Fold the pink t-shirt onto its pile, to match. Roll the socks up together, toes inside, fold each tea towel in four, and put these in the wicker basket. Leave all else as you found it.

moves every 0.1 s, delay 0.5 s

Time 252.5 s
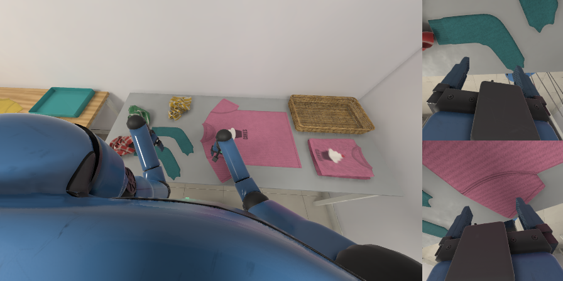C559 R514703341500600500595500470094e541646266 L415686349500600500595500470094e444652279 E517559

hold
B502498501
B506493504
B512486509
B517479513
B523473516
B527467519
B531463522
B534460524
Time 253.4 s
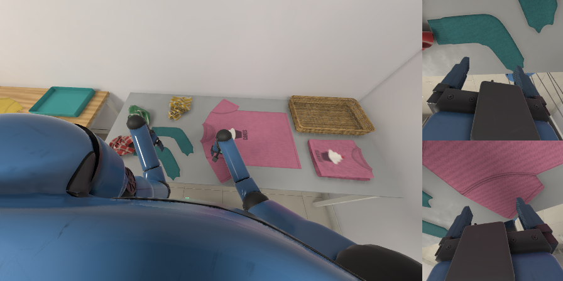C559 R515703342501600500595500470094e543646267 L416687350500600500595500470094e446652279 E517559

B537458526
B537457527
B537457526
B536458525
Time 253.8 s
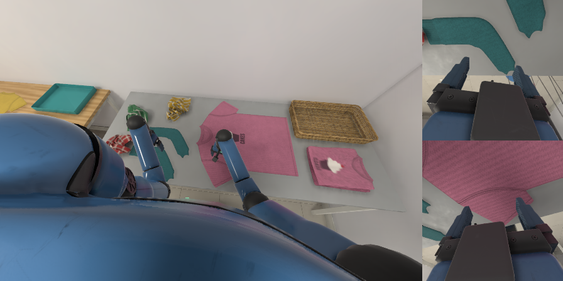C559 R514703341500600500595500470094e541646266 L415686349500600500595500470094e444652279 E517559

B534461524
B530464522
B527468519
B522474516
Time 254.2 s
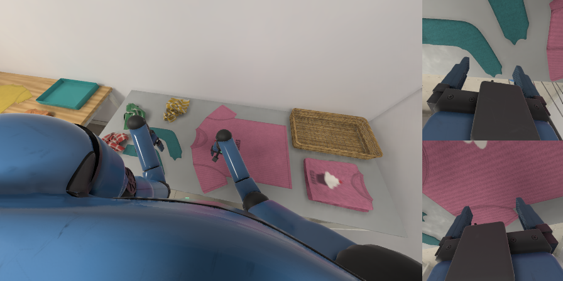C559 R514703341500600500595500470094e541646266 L415686349500600500595500470094e444652279 E517559

B517480513
B511486508
R498499499 B505494504
hold
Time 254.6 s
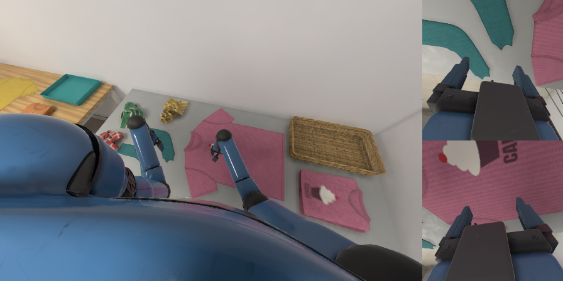C559 R514703341500600500595500470094e540645266 L415686349500600500595500470094e443652278 E517560

hold
hold
hold
hold
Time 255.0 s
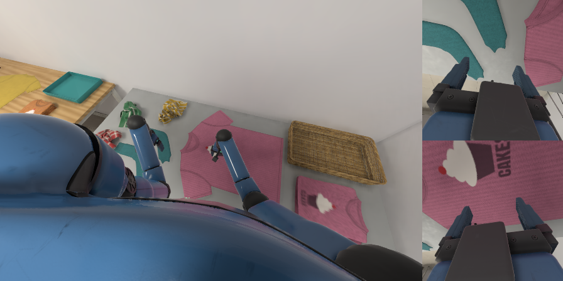C559 R513704341500600500595500470094e540645265 L415686349500600500595500470094e443652278 E517560

hold
hold
hold
hold
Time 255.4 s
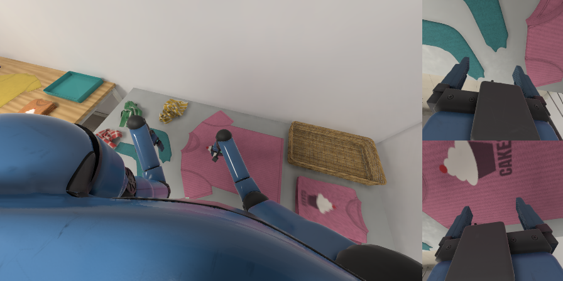C559 R514703341500600500595500470094e541646266 L415687349500600500595500470094e445652279 E517559

E496500
E478501
E453501
E435502
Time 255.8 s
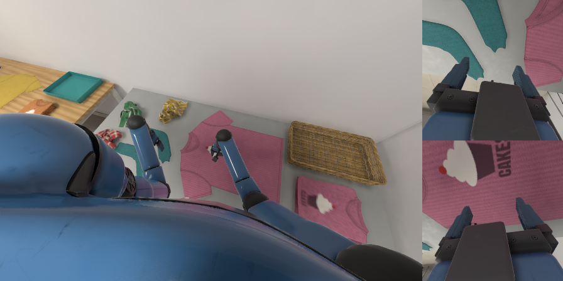C559 R514703341500600500595500470094e541645266 L415686349500600500595500470094e444652279 E517559

E438502
hold
hold
hold
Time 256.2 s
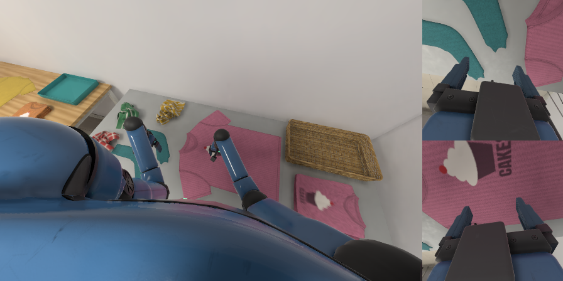C559 R506703342500600500598500478094e538645269 L406686342500600500597500478094e441652274 E513560

hold
hold
hold
hold
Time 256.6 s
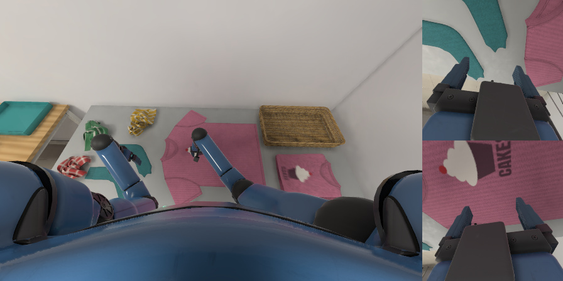C560 R483703342500600500600500499094e530645277 L386686321500600500600500499094e434652261 E500560

R505498502500502500466 L502499504500502500466
R511497506500505500500 L504499508500505500500
R518495510500508500500 L507498514500508500500
R524494514500511500500 L509497519500511500500
R531492518500514500500 L511496525500514500500
R535491520500516500500 L513496528500516500500
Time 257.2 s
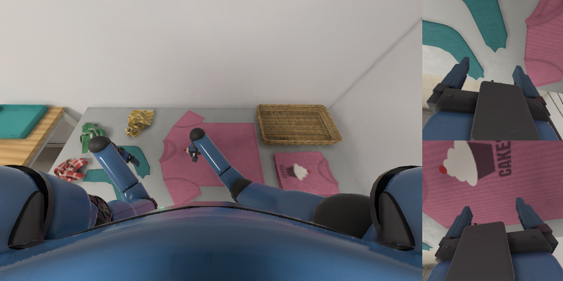C560 R483703342500600500600500499094e530645277 L386686320500600500600500499094e434652262 E500560

R536490521500517500500 L514496529500517500500
R537490521500517500500 L514496530500517500500
R537489521500517499500 L513496530501517500500
R537489521500517499500 L513496529501517500500
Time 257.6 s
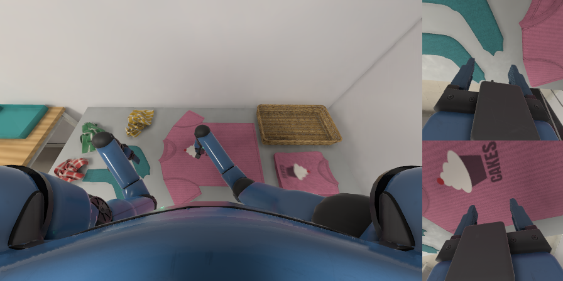C560 R491701347500600500599500485060e534646279 L389685327500600500599500485060e432651266 E500560

R537490521500517500500 L513496529500517500500
R537490521500517500500 L514496530500517500500
R537490521500517499500 L514496530501517499500
R537490521500517499500 L513496529501517499500
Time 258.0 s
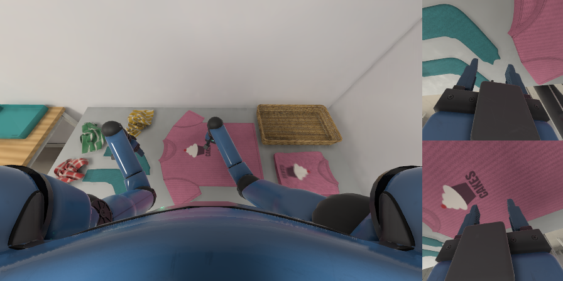C560 R508697356499600500592500460060e539645283 L395684340500600499592500460060e431648274 E500560

R536490520500517500500 L513496529500517500500
R536489520501517500500 L514496529500517500500
R536490521501517499500 L514496529501517500500
R537490521500517499500 L513496529501517500500
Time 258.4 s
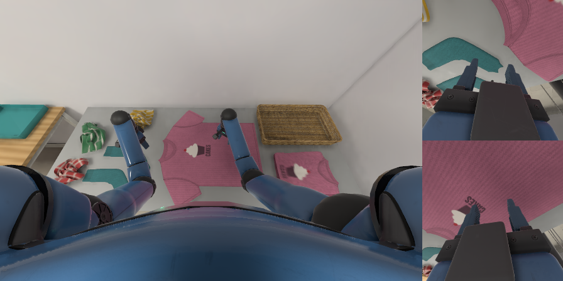C560 R524692365500600500578500438060e543643289 L401682354500600500578500437060e430645284 E500560

R537489521500517500500 L513496529500517500500
R537490521500517500500 L514496529500517500500
R537490521500516500500 L514496529501516500500
R536489521500516500500 L513496529501517500500
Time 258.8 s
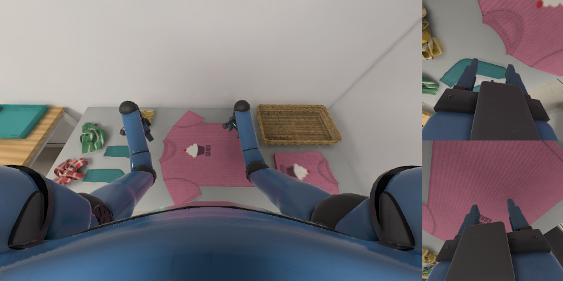C560 R542687375500600500556500417060e548639296 L408681368500600500556500417060e430640294 E500560

R536489521501517500500 L513495529500517500500
R536490520501517499500 L513495529500516500500
R533491518500515499500 L512496526501515500500
R527492515500512500500 L510497521501513500500
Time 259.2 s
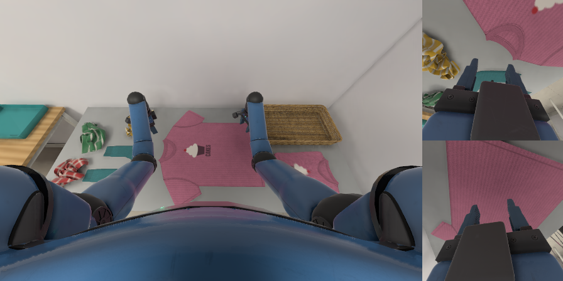C560 R557684383500600500536500407060e555632305 L413679379500600500536500407060e432633304 E500560

R519493511501509500500 L507497515500509500500
R512495507501506500500 L504498510500506500500
R506497503500503500500 L502499504
hold
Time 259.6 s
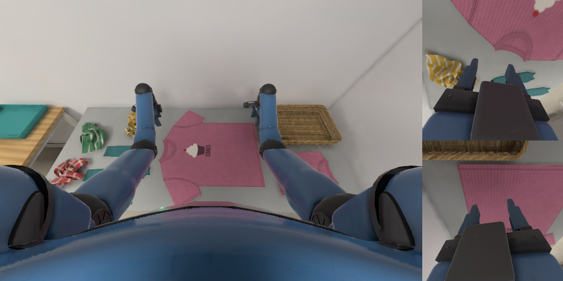C560 R574679393500600500509500400060e562623314 L419678393500600500509500400060e433623315 E500560

hold
hold
R489515496 L503514496
R480527493500500499500 L505526493501500500500
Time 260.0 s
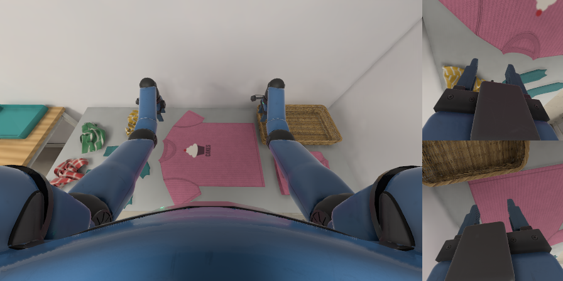C560 R580677397500600500499500400060e566617318 L421677398500600499499499400060e434617319 E500560

R485521494 L504520495
R494506498501500500500
hold
L500499499
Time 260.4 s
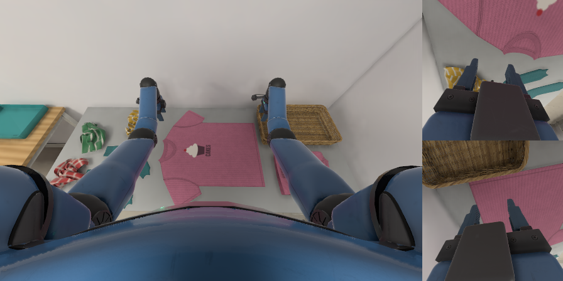C560 R578679396500600500499500400060e565618318 L422679398500600500499500400060e434618319 E500560

R501499500
hold
R500501500 L500501500
R500506500e500506500 L500506500e500505501
